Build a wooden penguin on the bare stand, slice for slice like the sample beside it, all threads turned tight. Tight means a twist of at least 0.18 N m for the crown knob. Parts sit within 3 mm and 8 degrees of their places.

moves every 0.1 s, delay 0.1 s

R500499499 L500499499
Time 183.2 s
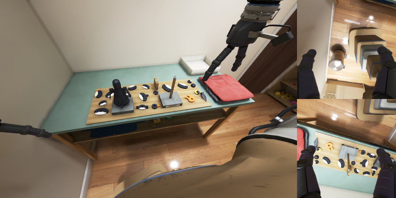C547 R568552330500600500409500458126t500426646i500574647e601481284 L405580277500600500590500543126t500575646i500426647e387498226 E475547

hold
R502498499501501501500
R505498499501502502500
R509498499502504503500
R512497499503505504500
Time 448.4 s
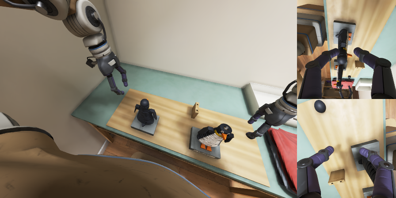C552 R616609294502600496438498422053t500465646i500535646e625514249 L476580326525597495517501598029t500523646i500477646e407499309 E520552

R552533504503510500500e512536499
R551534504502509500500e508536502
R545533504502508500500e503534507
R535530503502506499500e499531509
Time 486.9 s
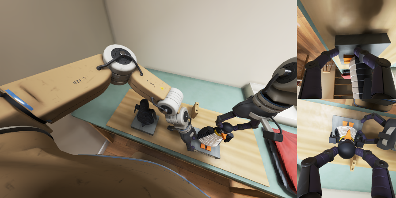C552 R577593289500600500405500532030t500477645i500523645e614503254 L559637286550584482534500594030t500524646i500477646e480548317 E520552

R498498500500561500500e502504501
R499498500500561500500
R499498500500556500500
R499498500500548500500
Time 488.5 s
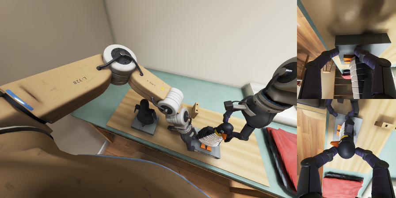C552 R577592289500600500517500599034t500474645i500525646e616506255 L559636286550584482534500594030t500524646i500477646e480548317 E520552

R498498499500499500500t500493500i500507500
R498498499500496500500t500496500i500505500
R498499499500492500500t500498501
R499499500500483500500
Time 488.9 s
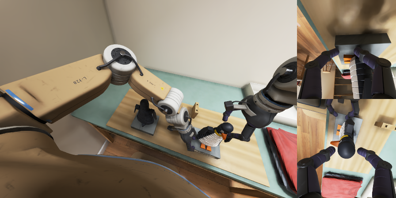C552 R577592289500600500514500599047t500468645i500531646e616506255 L559636286550584482534500594030t500524646i500477646e480548317 E520552

R499499500500471500500i500500501
R499498499500459500500
R498498499501449500500e497495499
R498499499501443500500
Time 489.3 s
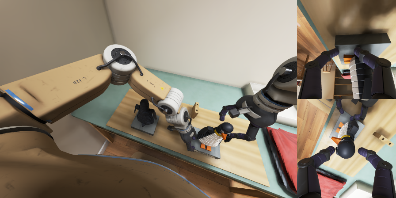C552 R577592289499600500474500597048t500467646i500532647e616506255 L559636286550584482534500594030t500524646i500477646e480548317 E520552

R499499499500442499500
R499498499500442499500e496496500
R499498499500441500500
R499498499500440500500
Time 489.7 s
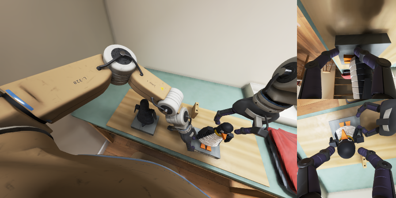C552 R577592289500600500411500545048t500467646i500532647e615504254 L559636286550584482534500594030t500524646i500477646e480548317 E520552

R499499500500441500500e496495500 Lt500500501
R498499500500441500500
R498498499500440500500
R499498499500442500500
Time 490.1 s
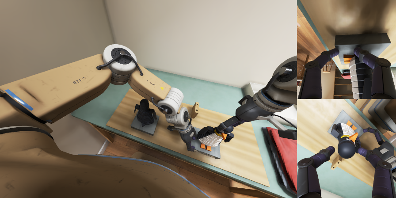C552 R577592289499600499409499459048t500467646i500532647e613502253 L559636286551584482534500594030t500523646i500477646e480548317 E520552

R499499499501442500500e496494499
R499499499501442500500
R499498499501440499500 Lt500501499
R498499499500441499500
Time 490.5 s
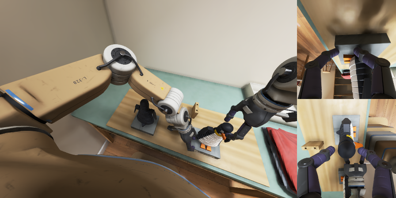C552 R577592289500600500472500404048t500467646i500532647e612500253 L559636286551584482534500594030t500523647i500477646e480548317 E520552

R498499499500440500500e495495500
R499498499500441500500
R499498499500441500500
R498499499500442500500
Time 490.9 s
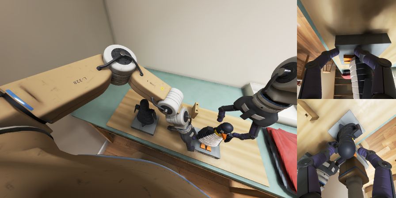C552 R577592289500600500556500417048t500467646i500532647e611498252 L559637286550584482534500594030t500524646i500477646e480548317 E520552

R498499500500442500500e496495499 Lt500500501
R499498500500441500500 Li500500501
R499498499501440500500
R499499499500442500500e497496499
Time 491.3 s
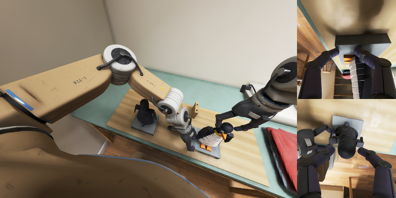C552 R577592289500600500599500489048t500467646i500532647e609496252 L559636286550584482534500594031t500524646i500477646e480548317 E520552

R499499499500441500500
R499498499500445500500
R498498499500451500500 Lt500499500
R499499499500462500500e496496500 Li500500499
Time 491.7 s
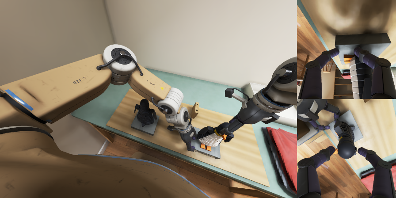C552 R577592289500600500574500567048t500467646i500532647e608494251 L559636286550584482534500594030t500524646i500477647e480548317 E520552

R499499499500473500500
R498498500500484500500
hold
R499499499
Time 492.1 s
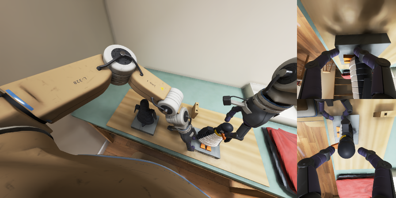C552 R577593289500600500540500592048t500467646i500532647e607493251 L559637286550584482534500594030t500523646i500477646e480548317 E520552

hold
Li500500501
Rt500512500i500488500
Rt500509498i500487497 Lt500500499
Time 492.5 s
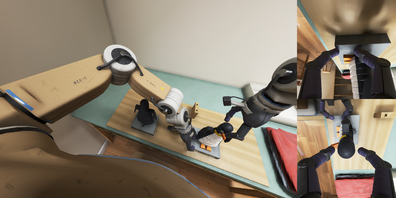C552 R577593289500600500539500592048t500467646i500532647e607493251 L559637286551584482534500594030t500523646i500477646e480548317 E520552

Rt500504500i500496500
R498498499500501500500t500504499i500496499
R498498499t500517495i500478493
Rt500529488i500460481 Lt500500501i500499500
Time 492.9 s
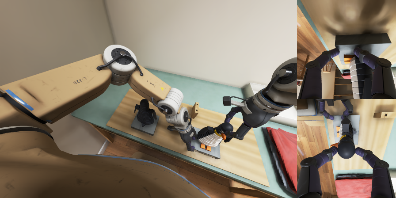C552 R577593289500600500540500592035t500474646i500525647e607493251 L559637286550584482534500594029t500523645i500478647e480548317 E520552

Rt500534483i500453472
hold
Lt500501500
R499497499500501500500i500455473
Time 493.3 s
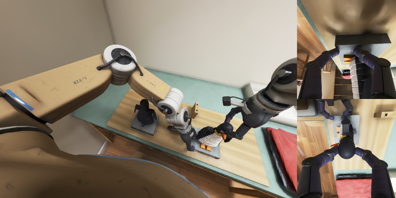C552 R577593289500600500540500592029t500477645i500523646e607493251 L559637286550584482534500594029t500523646i500477647e480548317 E520552

R499497499500507500500i500454473
R499497499500518500500
R499497499500526500500
R499497500500529500500
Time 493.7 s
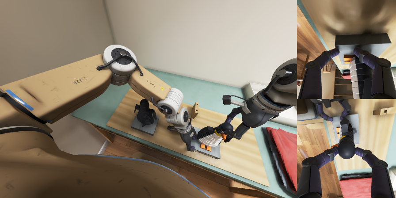C552 R577593288500600500551500586029t500477645i500523646e607493251 L559637286550584482534500594029t500523646i500477646e480548317 E520552

R499497500500530500500 Lt500502501i500499500
R499497499500530500500
R499497499500531500500e500501501
R499497499500531500500
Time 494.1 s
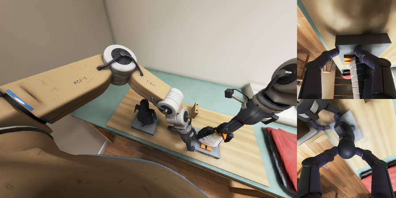C552 R577593289500600500583500556029t500477645i500523646e609495251 L559637286550584482534500594030t500523646i500477646e480548317 E520552

R499497499500529500500i500455474
R499497499500523500500
R499497499500520500500
R499497499500519500500
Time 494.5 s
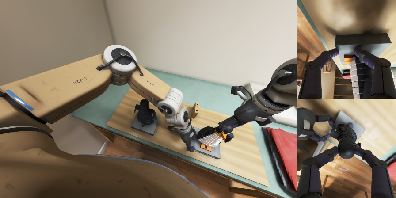C552 R577593289500600500598500518029t500477645i500523646e609495251 L559637286550584482534500594030t500523646i500477646e480548317 E520552

R499497499500519500500
R499497499500519500500
R499497499500519500500
R499497499500519500500e499500500
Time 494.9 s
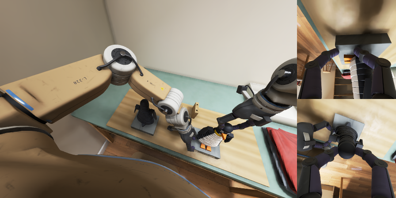C552 R577593289500600500599500490029t500477645i500523646e610496252 L559637286550584482534500594030t500523646i500477646e480548317 E520552

R499497499500519500500 Lt500502501
R499497499500519500500t500532485
R499497499500519500500
R499497499500519500500
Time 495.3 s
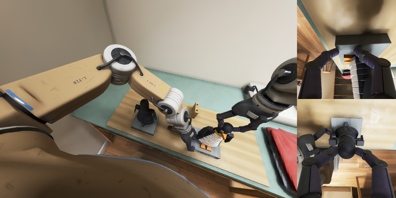C552 R577593289500600500593500462029t500477645i500523646e610496252 L559636286550584482534500594030t500523646i500477646e480548317 E520552

R499497499500519500500 Lt500503500
R499497499500519500500
R499497499500519500500
R499497499500519500500 Lt500503501
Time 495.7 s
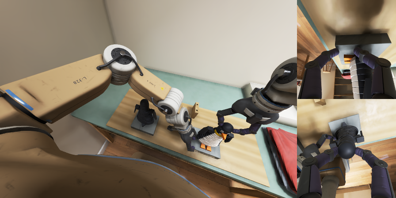C552 R577593289500600500578500438029t500477645i500523646e610497252 L559636286550584482534500594030t500523646i500477646e480548317 E520552

R499497499500520500500e500499500 Li500501500
R499497499501520500500
R498497499501519500500
R499497499500519500500
